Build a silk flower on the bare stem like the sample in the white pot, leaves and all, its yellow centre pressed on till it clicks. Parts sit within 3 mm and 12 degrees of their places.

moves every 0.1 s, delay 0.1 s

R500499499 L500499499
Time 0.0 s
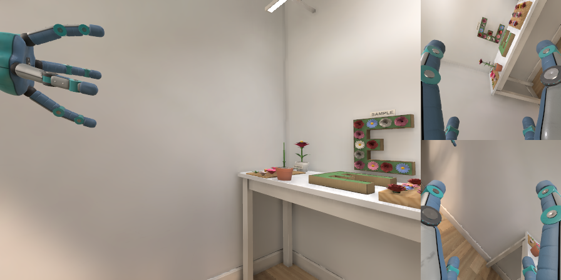C498 R597477288424508564565507576126t500427623i572500623m500572623r428500623e622535219 L453473323586507551544543421126t500573623i573500623m500427623r427500623e362516264 E518499

R495493502
R488484506
R480474510
R474466513
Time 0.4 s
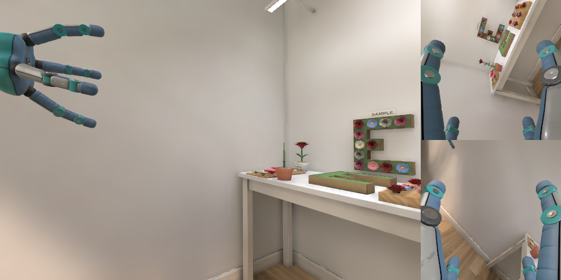C498 R592471290424508564565507576126t500427623i572500623m500572623r428500623e623531224 L453473323586507551544543421126t500573623i573500623m500427623r427500623e362516264 E518499

R471461515
R469460515
R471462514
R473465513
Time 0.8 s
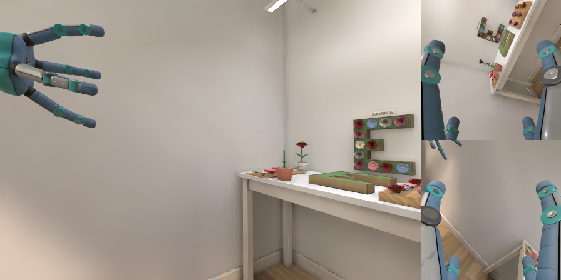C498 R579455297424508564565507576126t500427623i572500623m500572623r428500623e626518237 L453473323586507551544543421126t500573623i573500623m500427623r427500623e362516264 E518499

R479472510
R485480507e496484517
R492488504
R496495501
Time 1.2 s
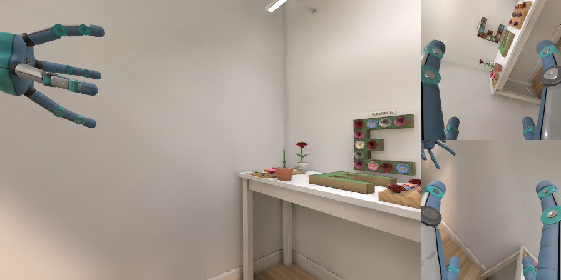C498 R572446301424508565565507576126t500427623i572500623m500572623r428500623e625510243 L453473323586507551544543421126t500573623i573500623m500427623r427500623e362516264 E518499

hold
hold
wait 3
R500498498
hold
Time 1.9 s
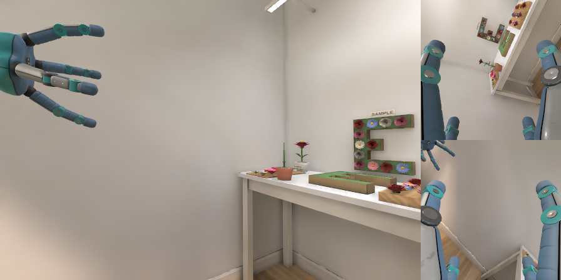C498 R572446301424507565565507576126t500427623i572500623m500572623r428500623e625510244 L453473323586507551544543421126t500573623i573500623m500427623r427500623e362516264 E518499

R500498499
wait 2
R500498499 L500498500
R500492499e507489492 L499492499e505501503
R500483498e512477484 L499484499e508498506
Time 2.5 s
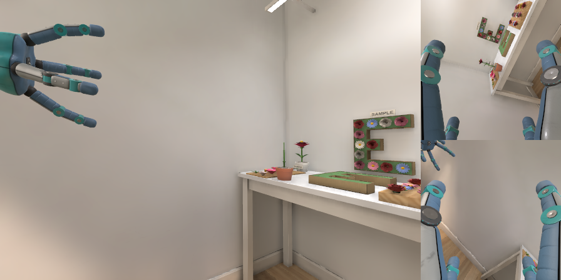C498 R572445301424507565565507576126t500427623i572500623m500572623r428500623e626508243 L453472323586507551544543421126t500573623i573500623m500427623r427500623e363517265 E518499

R500477497e512469483 L500477498e509491507
R500474499e510467486 L500474499e507486507
R500474500e508467488 L500474500e506484507
R499477500e507471489 L500476500e505485505
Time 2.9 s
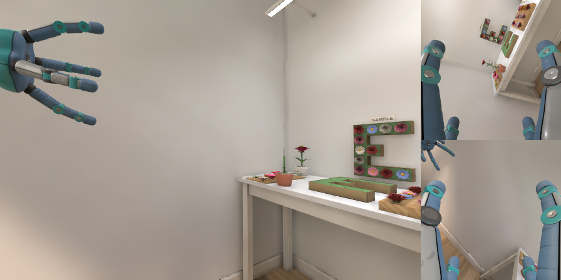C498 R572444301424507565565507575126t500427623i572500623m500572623r428500623e630506238 L453471323586506551544543421126t500573623i573500623m500427623r427500623e366521268 E518499

R500483500e505476489 L500482499e505488501
R500491500e504485489 L500491500e505495497
R500497500e503494493 Le504501498
hold
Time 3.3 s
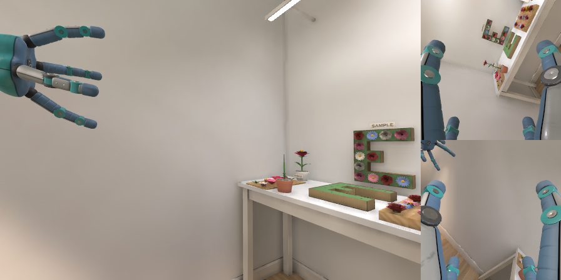C498 R572446301424507565565507575126t500427623i572500623m500572623r428500623e633503233 L454474323586507551544543421126t500573623i573500623m500427623r427500623e368524268 E518499

hold
hold
hold
Li502500499r498500499
Li509500496r491500496
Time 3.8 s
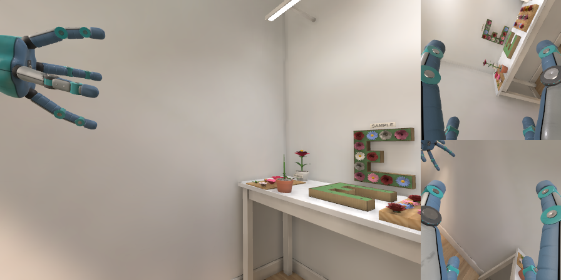C498 R572446301424507565565507575126t500427623i572500623m500572623r428500623e633503233 L454473323586507551544543421126t500573623i573500623m500427623r427500623e368524269 E518499

Li514500492r486500492
Li515500491r485500491
Li513500491r487500491
Li511500492r489500492
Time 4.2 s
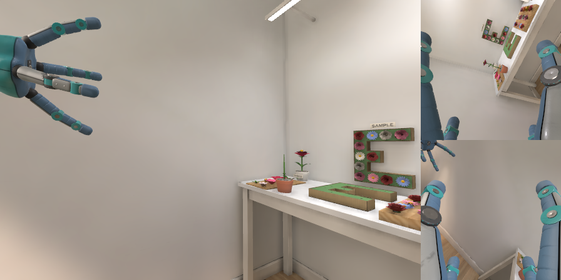C498 R572446301424507565565507575126t500427623i572500623m500572623r428500623e633503233 L454473323586507551544543421126t500573623i587500615m500427623r413500615e368524269 E518499

hold
hold
hold
Li501500499r499500499
L503499498499501500500
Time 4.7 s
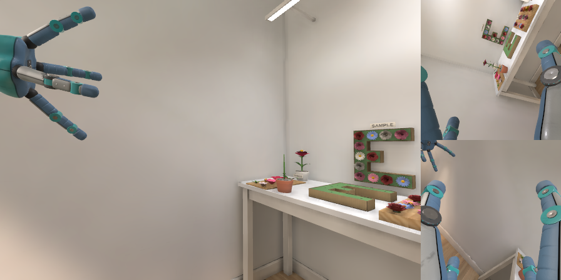C498 R572446301424507565565507576126t500427623i572500623m500572623r428500623e633503233 L454473323586507551544543421126t500573623i595500609m500427623r405500609e368524269 E518499

L508498497497502500500
L513498497495504500500
L517499496494505501500e504491516
L520499495492505502500e505489520
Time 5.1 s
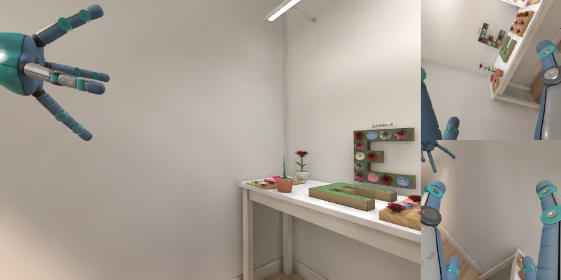C498 R572446301424507565565507576126t500427623i572500623m500572623r428500623e633503233 L459473322588511546539538416126t500573623i596500608m500427623r404500608e369521273 E518499

L523499493490506502500e505484522
L525500492489506503500e504480523
L525501491487505505500e505476525
L525502491486504506500
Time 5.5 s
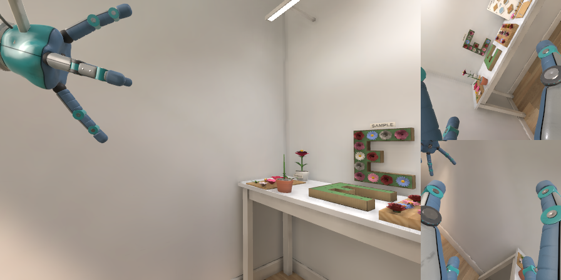C498 R572446301424507565565507575126t500427623i572500623m500572623r428500623e633503233 L468474319591520537531527409126t500573623i596500608m500427623r404500608e370515281 E518499

L523503491486502507500
L520504491485500509500
L517505492485498510500
L513506495485495510500e505462514
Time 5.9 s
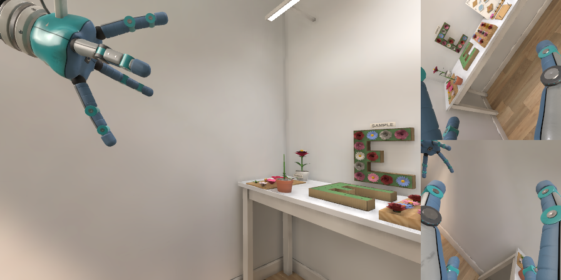C498 R572446301424507565565507575126t500427623i572500623m500572623r428500623e633503233 L479477315587541528528507404126t500573623i596500608m500427623r404500608e374497293 E518499

L507506497485491510500e503460509
L502505499486488510500e504459506
Re500501500 L498503502487485509500e502461502
L493501506488483508500e500462497
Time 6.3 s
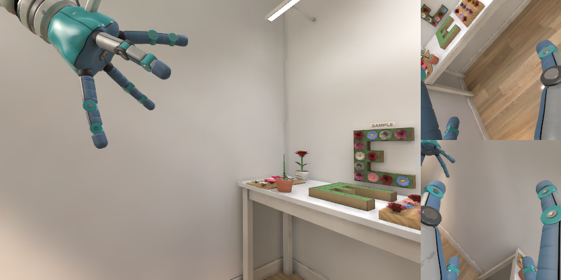C498 R572446301424507565565507575126t500427623i572500623m500572623r428500623e633503233 L480480315574560531544492411126t500573623i596500608m500427623r404500608e375479296 E518499

L489500507489481507500e499464494
L486498507490480505500e499469492
L484496508491479504500e497472490
L482495508492479502500e496475487
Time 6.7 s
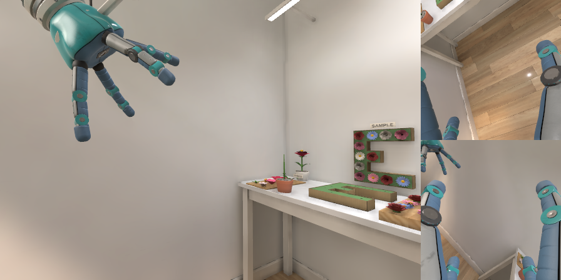C498 R572446301424507565565507576126t500427623i572500623m500572623r428500623e633503233 L474481319557571540570484430126t500573623i596500608m500427623r404500608e375465293 E518499

L481493507493479500500e496478486
L480493506494480499500e495483486
L482493506495482499500e495485487
L483494505496484499500e496488488
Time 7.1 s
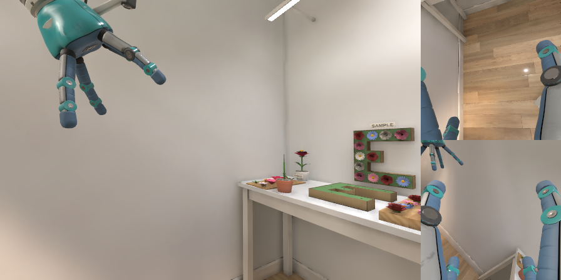C498 R572446301424507565565507576126t500427623i572500623m500572623r428500623e633503233 L466479322546575548586478453126t500573623i596500608m500427623r404500608e373459288 E518499

L486494503497487498500e497492490
L488494502497489498500e497494492
L490495502498492498500e498497494
L494497501499495499500e498498496
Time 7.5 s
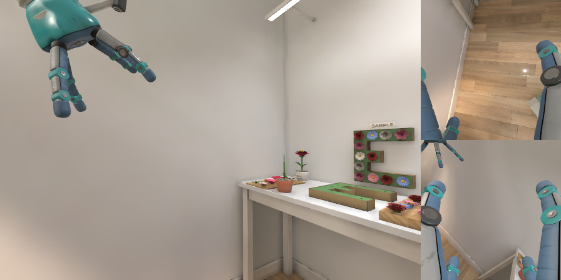C498 R572446301424507565565507576126t500427623i572500623m500572623r428500623e633503233 L460477324538577552592474472126t500573623i596500608m500427623r404500608e372455283 E518499

Le499498498
L499498499500499500500
hold
hold
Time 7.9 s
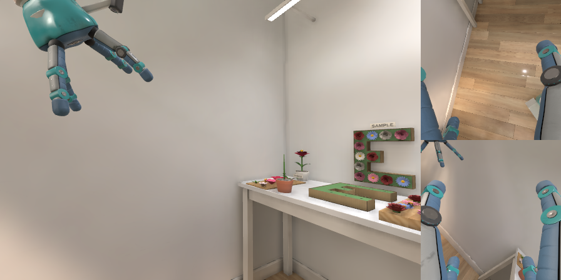C498 R572446301424507565565507576126t500427623i572500623m500572623r428500623e633503233 L459477324536577553593473475126t500573623i596500608m500427623r404500608e371454282 E518499

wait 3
L500498498
hold
L500498499
hold
hold
B501500496
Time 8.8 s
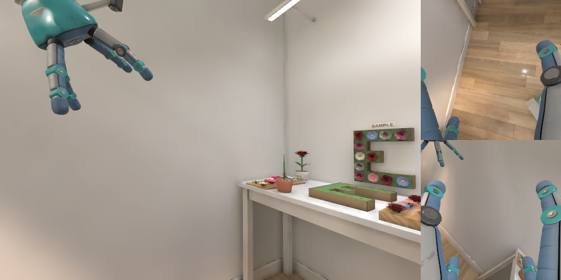C498 R572446301424507565565507576126t500427623i572500623m500572623r428500623e633503233 L459476324536577553593473475126t500573623i596500608m500427623r404500608e371454282 E518499

B505500484
B509500468
R501500500 B510499460
L502499501 B508498466
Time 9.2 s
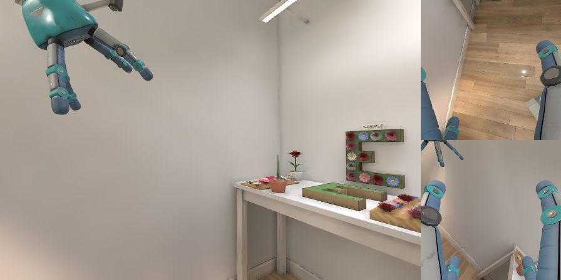C498 R572446301424507565565507575126t500427623i572500623m500572623r428500623e633503233 L459476324537576553593473475126t500573623i596500608m500427623r404500608e371454282 E518499

B505497485
R498498499 L498498498 B504496499
B508496502
B514496502
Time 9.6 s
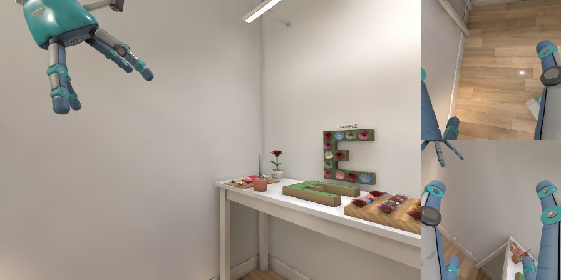C498 R572446301424507565565507576126t500427623i572500623m500572623r428500623e633503233 L459476324536577553593473475126t500573623i596500608m500427623r404500608e371454282 E518499

B520496505
B525496509
L499499499 B530496514
B535496519
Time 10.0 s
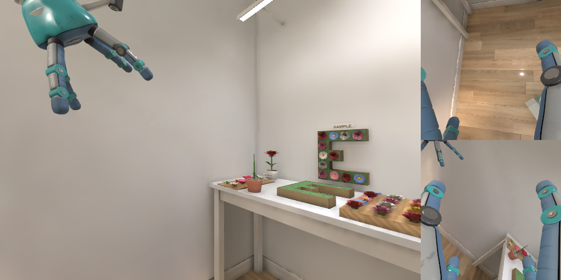C498 R572446301424507565565507575126t500427623i572500623m500572623r428500623e633503234 L459476324536577553593473475126t500573623i596500608m500427623r404500608e372454284 E518499

B540497521
R500499501500499500500 B545498521
B550499521
B553500521
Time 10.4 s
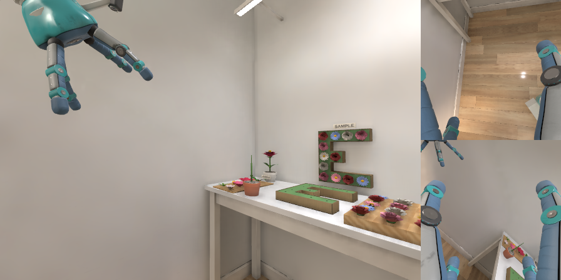C498 R572446301424507564565507576126t500427623i572500623m500572623r428500623e633503233 L459476324536577553593473475126t500573623i596500608m500427623r404500608e371454282 E518499

B557501521
B561502519
B564502516
B567503514
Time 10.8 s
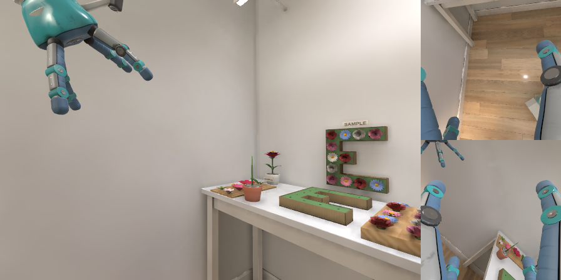C498 R572446301424507564565507576126t500427623i572500623m500572623r428500623e632503233 L459476324536577553593473475126t500573623i596500608m500427623r404500608e371454282 E518499

B569504512
B571504509
B572505504
B573505501
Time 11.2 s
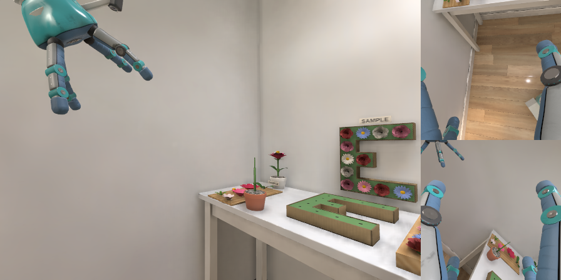C498 R572446301424507564565507576126t500427623i572500623m500572623r428500623e634503237 L459476324536577553593473475126t500573623i596500608m500427623r404500608e372454285 E518499

B573505497
B573504493
B573504491
B571503491
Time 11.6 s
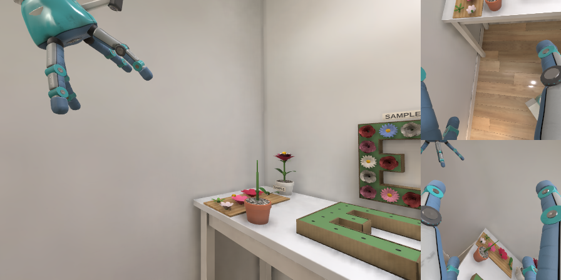C498 R572446301424507564565507576126t500427623i572500623m500572623r428500623e632503233 L459476324536577553593473475126t500573623i596500608m500427623r404500608e371454282 E518499

B569503490
B567502490
B565502488
B563501488
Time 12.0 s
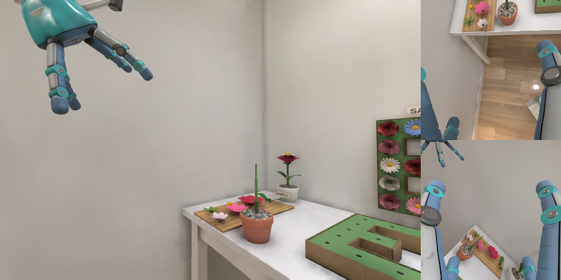C498 R572446301424507564565507576126t500427623i572500623m500572623r428500623e633503236 L459476324536577553593473475126t500573623i596500608m500427623r404500608e372454285 E518499

B559501488
R500499499 B555500488
B552500488
B547499488
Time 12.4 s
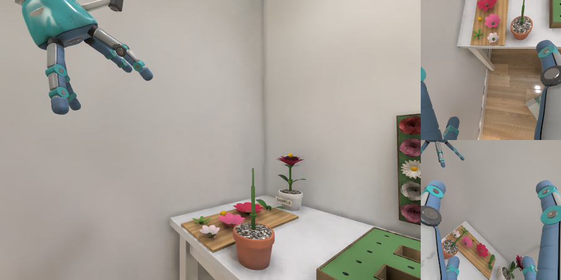C498 R572446301424507564565507576126t500427623i572500623m500572623r428500623e633503236 L459476324536577553593473475126t500573623i596500608m500427623r404500608e372454285 E518499

B542499488
B538499489
B532498490
B527498491
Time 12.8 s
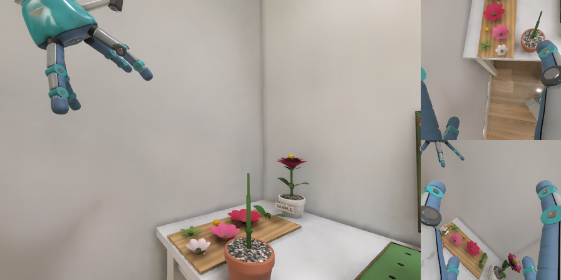C498 R572446301424507564564507576126t500427623i572500623m500572623r428500623e632503233 L459476324536577553593473475126t500573623i596500608m500427623r404500608e371454282 E518499

B521498494
B515498496
B509497498
B504497498
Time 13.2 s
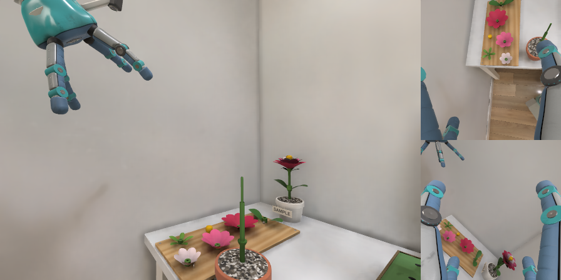C498 R572446301424507564564507576126t500427623i572500623m500572623r428500623e632503233 L459476324536577553593473475126t500573623i596500608m500427623r404500608e371454282 E518499

B503497493
B506497482
R501499500 L501499500 B509496468
L502500502 B513495456
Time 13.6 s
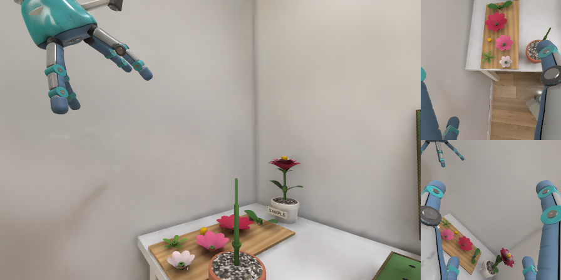C498 R572446301424507564565507576126t500427623i572500623m500572623r428500623e633503233 L459476324537576553593473475126t500573623i596500608m500427623r404500608e371454282 E518499

R501499500500501500500 B516494447
R501499500 L501499501 B518493444
B520491444
B521489446
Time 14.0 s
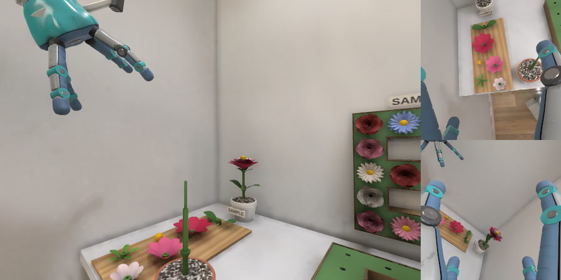C498 R572446301424507565565507575126t500427623i572500623m500572623r428500623e633503233 L460476324536577553593473475126t500573623i596500608m500427623r404500608e371454283 E518499

L501499500 B520488448
B518486452
B516484461
B512482470
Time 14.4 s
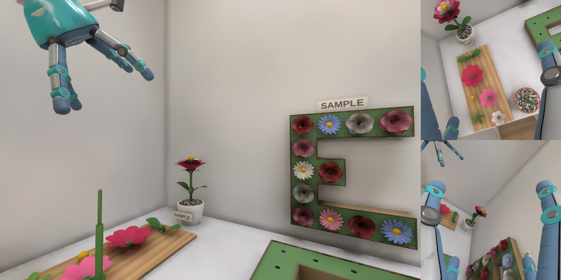C498 R572446301424507565565507575126t500427623i572500623m500572623r428500623e633503231 L460476324536577553593473475126t500573623i596500608m500427623r404500608e373454286 E518499

B509480481
B505478494
L499499499 B500477508
R498498498 L498498497
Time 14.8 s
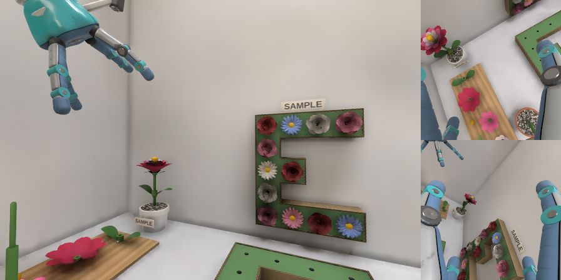C498 R573446301424508565565507575126t500427623i572500623m500572623r428500623e632503233 L460476324536577553593473475126t500573623i596500608m500427623r404500608e370454281 E518499

hold
hold
hold
hold
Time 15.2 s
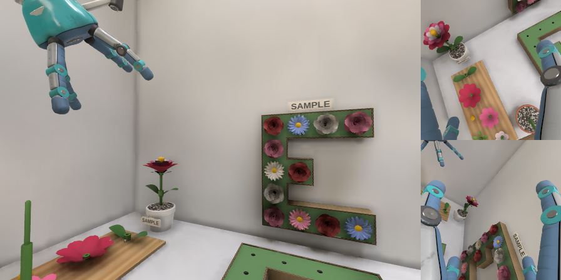C498 R572446301424507565565507575126t500427623i572500623m500572623r428500623e633503233 L460476324536577553593473475126t500573623i596500608m500427623r404500608e371454282 E518499

hold
hold
hold
hold
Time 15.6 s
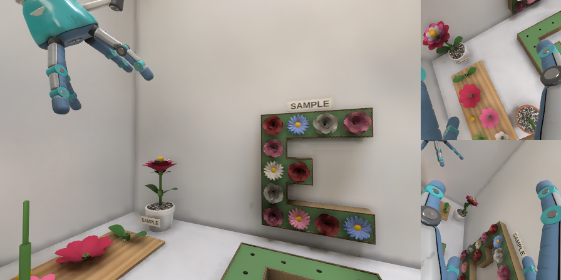C498 R572446301424507565565507575126t500427623i572500623m500572623r428500623e633503233 L460476324536577553593473475126t500573623i596500608m500427623r404500608e371454282 E518499

B500500500
E512509
E539528
E571551
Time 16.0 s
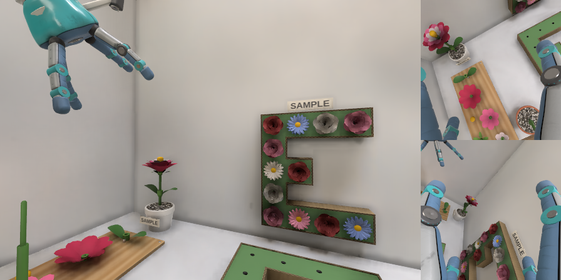C499 R574446299426508567567507574126t500427623i572500623m500572623r428500623e633503229 L462476325538577552592473473126t500573623i596500608m500427623r404500608e373453285 E519500

E594567
E598570
E580557
E549535
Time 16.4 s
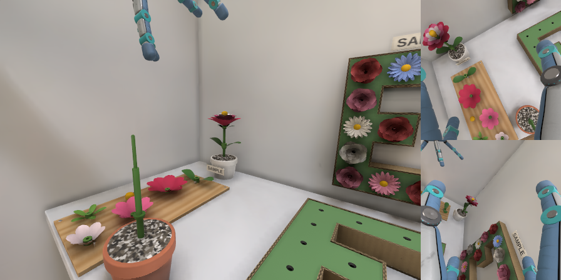C513 R594440271451507587587507548126t500427623i572500623m500572623r428500623e626497186 L496470331553577537579473444126t500573623i596500608m500427623r404500608e398448323 E538513

hold
hold
hold
hold
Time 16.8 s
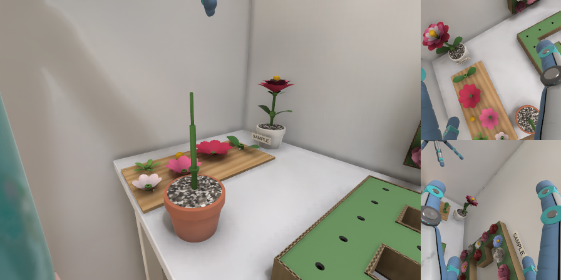C520 R600437255467507594594507533126t500427623i572500623m500572623r428500623e618494165 L513467331558577528568473432126t500573623i596500608m500427623r404500608e416445339 E548520

hold
hold
B499500502
B494500513
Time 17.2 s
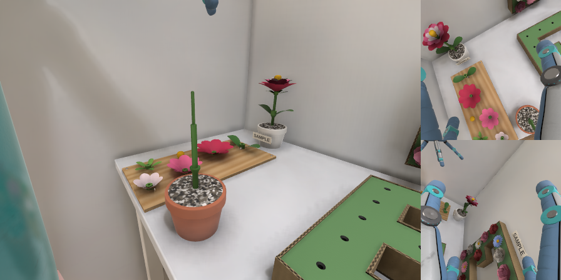C520 R600437255467507594594507533126t500427623i572500623m500572623r428500623e617494165 L513467331558577528568473432126t500573623i596500608m500427623r404500608e416445339 E548520

B487500531
L496498498 B481500545
R497498499 B476501554
L499499500 B475503560
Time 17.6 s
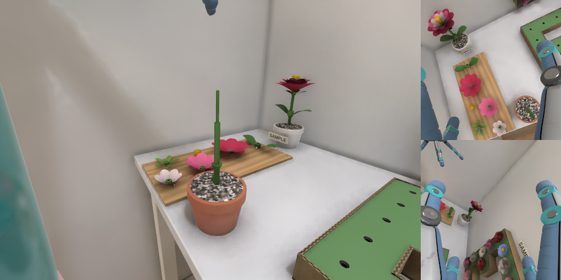C520 R600437255467507594594507533126t500427623i572500623m500572623r428500623e618494167 L513467331558577528568473432126t500573623i596500608m500427623r404500608e413445337 E548520

R500499501 B477504561
B481505555
B488507542
B495508525
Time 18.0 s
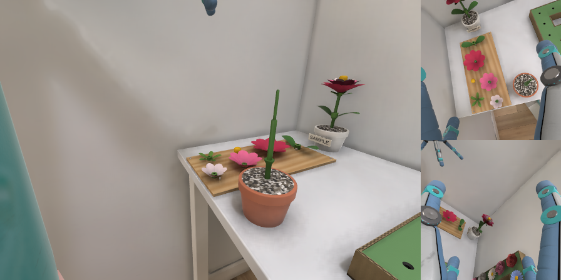C520 R599437255467507594594507533126t500427623i572500623m500572623r428500623e618494166 L513467331558577528568473432126t500573623i596500608m500427623r404500608e416445339 E548520

R502500501 L502500501 B498508503
L502499499 B498508481
R499498496 B498508462
R498498496 L499498498 B497507449
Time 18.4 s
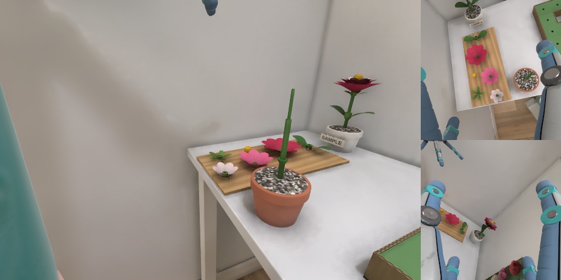C520 R600437255467507594594507533126t500427623i572500623m500572623r428500623e616494163 L513468331558577527568473432126t500573623i596500608m500427623r404500608e418445340 E548520

L502499501 B497506439
L502499500 B497505433
R500498499 B497503431
B497501432
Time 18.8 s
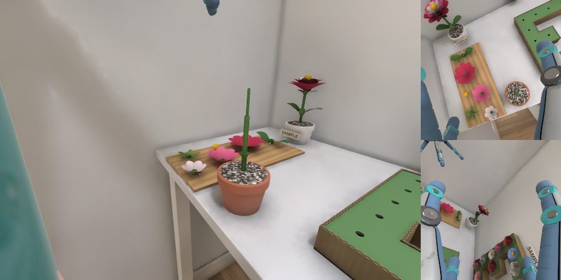C520 R600437254467507594594507533126t500427623i572500623m500572623r428500623e616494162 L514467331558577527568473432126t500573623i596500608m500427623r404500608e420445341 E548520

B498499436
B498497443
B499496454
R499499501 B499494468
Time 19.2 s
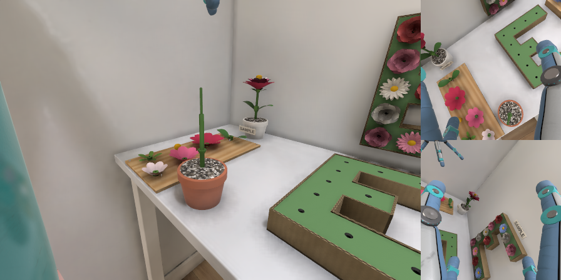C520 R600437254467507594594507533126t500427623i572500623m500572623r428500623e617494163 L514467331558577528568473432126t500573623i596500608m500427623r404500608e418445341 E548520

B500493483
L499499500
R498498500 L497499499
hold
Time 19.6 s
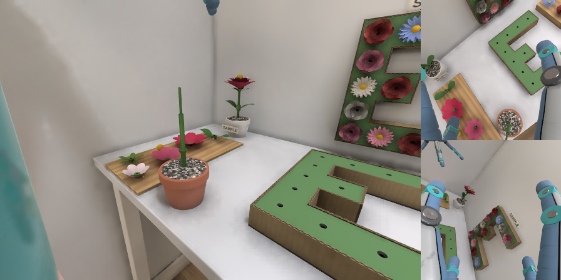C520 R600438254467507594594507533126t500427623i572500623m500572623r428500623e617494165 L514468331558577527568473432126t500573623i596500608m500427623r404500608e416445339 E548520

hold
hold
B500500500 E502499
E509493
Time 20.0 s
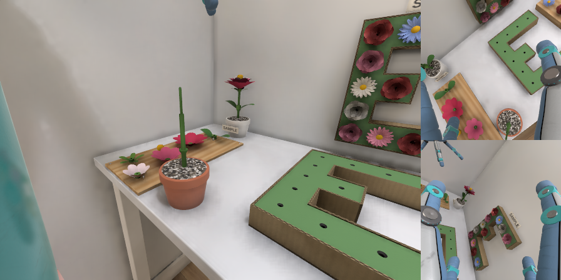C520 R600437255467507594594507533126t500427623i572500623m500572623r428500623e617494165 L513468331558577527568473432126t500573623i596500608m500427623r404500608e416445339 E548520

E516487
E515487
hold
hold
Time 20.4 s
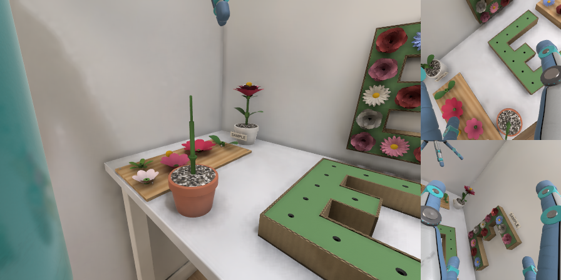C517 R601438249472507596596507527126t500427623i572500623m500572623r428500623e614495159 L519469330559577524564473428126t500573623i596500608m500427623r404500608e422446344 E551518

hold
hold
hold
hold
